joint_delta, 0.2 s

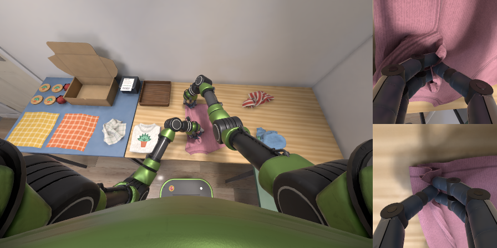R joints -12 37 46 40 -77 95, 660 -27 27, 0 0 -100, -1 -100 0, 0, tips 0 -4 145, 12 6 146, -12 6 146. L joints -25 -3 96 52 -62 120, 432 -72 30, 0 -34 -94, 26 -91 33, 0, tips 0 6 144, 12 -4 146, -12 -1 146. Torso joints 667. Base. Head 0 63. Camera 97 0 852, 45 0 -89, 0 -100 0

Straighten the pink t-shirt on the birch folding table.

R500505493501498495500t500508493i500494496m500495496 Lt500493495i500504496m500503496 B500500500
